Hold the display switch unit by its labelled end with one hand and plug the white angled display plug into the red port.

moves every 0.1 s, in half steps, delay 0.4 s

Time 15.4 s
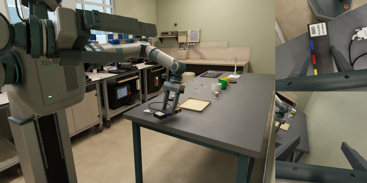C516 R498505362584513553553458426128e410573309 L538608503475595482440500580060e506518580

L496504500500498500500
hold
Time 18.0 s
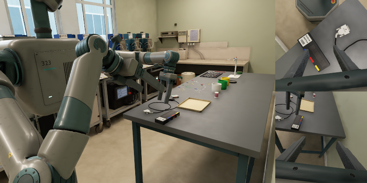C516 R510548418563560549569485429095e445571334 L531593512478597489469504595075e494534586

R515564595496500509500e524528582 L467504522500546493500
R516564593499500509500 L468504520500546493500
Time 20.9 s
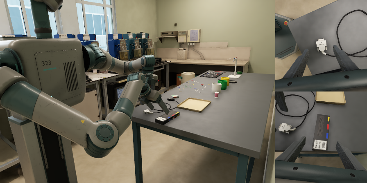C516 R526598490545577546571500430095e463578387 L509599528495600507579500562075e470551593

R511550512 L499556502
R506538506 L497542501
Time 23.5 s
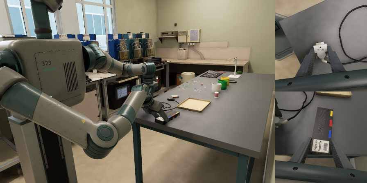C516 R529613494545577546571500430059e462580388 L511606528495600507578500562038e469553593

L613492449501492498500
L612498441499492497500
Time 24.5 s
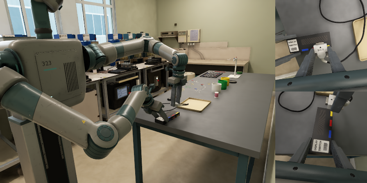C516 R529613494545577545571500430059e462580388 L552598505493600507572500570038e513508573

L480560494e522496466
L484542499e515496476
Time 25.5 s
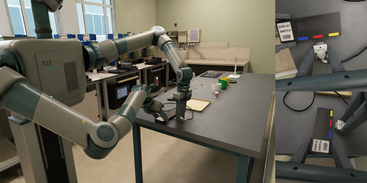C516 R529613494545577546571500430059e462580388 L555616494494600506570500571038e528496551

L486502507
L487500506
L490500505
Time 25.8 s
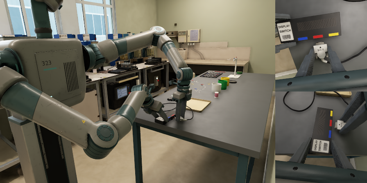C516 R529613494545577546571500430059e462580388 L554616495494600506570500571038e528497551

R499498497 L491498506
R502498497500502500500 L490498508
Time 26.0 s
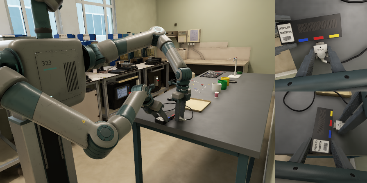C516 R529613494545577546571500430059e462580388 L553616495494600506570500571038e527497552

R505498496498504499500e506494502 L487500509502500501500
R506498494498508499500e510486499 L486500510503500502500
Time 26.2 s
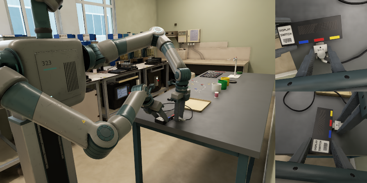C516 R529613494545577546571500430059e462580388 L553616496494600506571500571038e527497553

R510498492499510497500e513482499 L482500512
R512498489498512496500e511480498 L480500513504500505500
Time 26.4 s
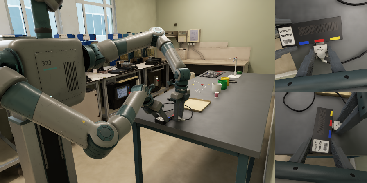C516 R529613494545577546571500430059e462580388 L552616496494600506571500571038e527497553

R514498485498514496500 L480500513
L479500515
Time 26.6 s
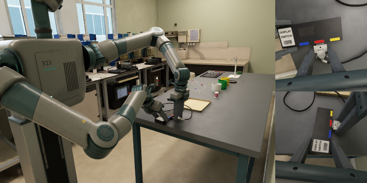C516 R529613494545577546571500430059e463579388 L552616497494600506571500571038e526497554

hold
L482500510
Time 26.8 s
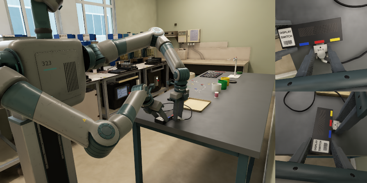C516 R529613494545577546571500430059e464577387 L551616497495600506571499571038e526497555

R511500486 L486500503502500504500
R509500489498508496500 L491500499
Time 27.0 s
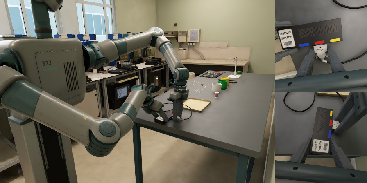C516 R529613495545577546571500429059e464576387 L551616498494600506571499570038e526497555

R505500492498506499500 L495500497502500501500
R500498496498502499500 L499498494500500500500
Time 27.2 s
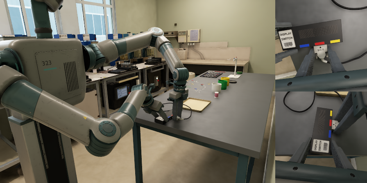C516 R529613495545577546571501429059e464576387 L551616498494600506571499571038e525498556

R498498499500500500500 L499498494498500499500
R497498501500498500500 L499498494
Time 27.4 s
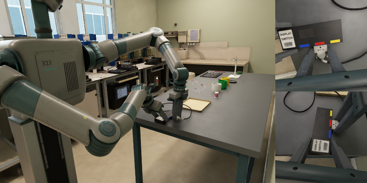C516 R529613495545577546570501429059e464576387 L551616498495600506571499571038e525497555

L498498496
R498498499 L497498498
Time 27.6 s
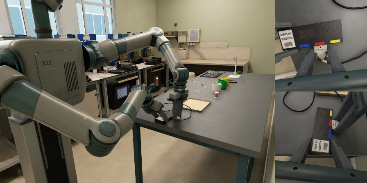C516 R529613494545577545570501429059e464576387 L551616498494600507571499571038e526497554

hold
hold
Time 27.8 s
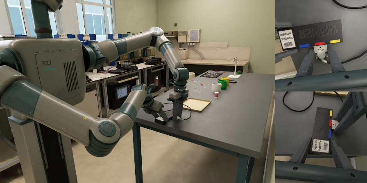C516 R529613494546577545570500429059e464576387 L551616498495600506571499571038e526497554

R497498501500500500529 L496498500500500500527
hold
hold
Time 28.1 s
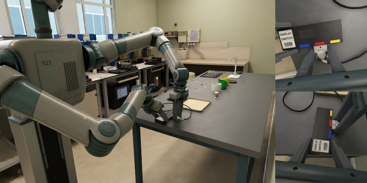C516 R529613494545577545570500429059e464576387 L551616498495600506571499571038e526497554

L498498499
hold
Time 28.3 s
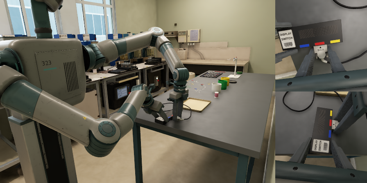C516 R529613494545577546571500429059e464576387 L551616498495600506571499571038e526497555

hold
R495490497 L498488499
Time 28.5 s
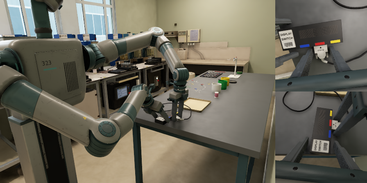C516 R529613494545577545570500429088e464576387 L551616498494600507571499571065e526497554

R489476491 L498474499
R481456481 L498452499
R472438473 L500430500
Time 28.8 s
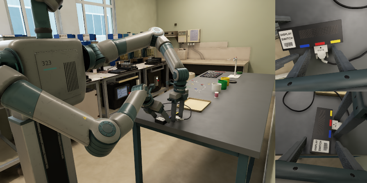C516 R529613494545577545571500429088e464576387 L551617498495600506571499571065e526497554

R463420465 L504408500
R454410456 L508394503
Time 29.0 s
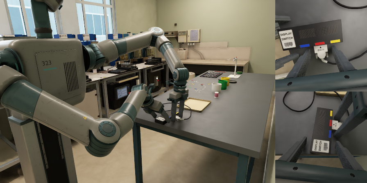C516 R529613494545577546571500429088e464576387 L551616498495600506571499571065e526497555

R450406451 L511388505
R452408453 L511392505e474480522
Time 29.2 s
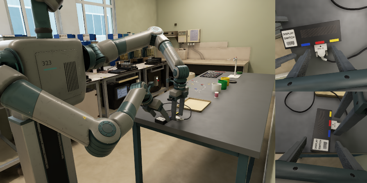C516 R528609492545577546571500429088e465575385 L551611497495600506571499571065e525496556

R459422457 L510406506e480484516
R467442469 L507430504e487486509
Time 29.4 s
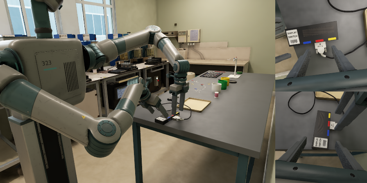C516 R524602489546576546571500429088e466573382 L552603498495600506571499571065e522494558

R480462480 L505454503e494486501
R488480490 Le499492497
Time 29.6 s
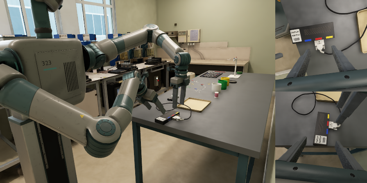C516 R519592484546576546570500429088e467569376 L553591498495600506571499571065e518490562

hold
L496496500
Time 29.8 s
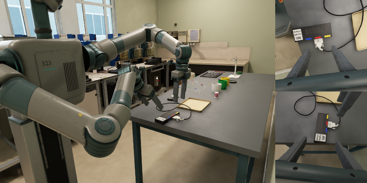C516 R516586480546576546571500429088e468567373 L554584499495600506571500571065e516490564

R497498501 L496496500500500500500
hold
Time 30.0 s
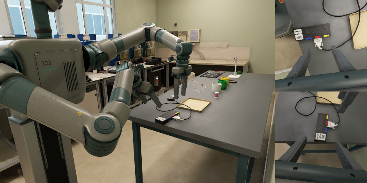C516 R515584479546577546570500429088e468566373 L555582499495600506571500571065e516489564

hold
hold
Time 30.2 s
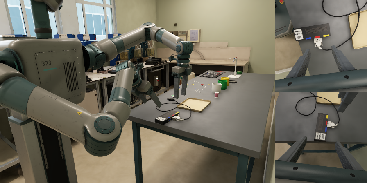C516 R515584479545577545570500429088e468566372 L555582499495600506571499571065e516489564

hold
hold
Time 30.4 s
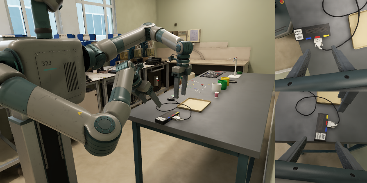C516 R515584479545577545571500429088e468566373 L555582499495600506571500571065e516489564

hold
hold
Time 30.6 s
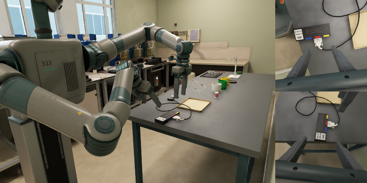C516 R515584479545577545571500429088e468566373 L555582499495600506571500571065e516489564

hold
hold
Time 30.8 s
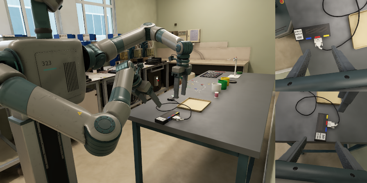C516 R515584479545577545571500429088e468566373 L555582499495600506571500571065e516489564

done
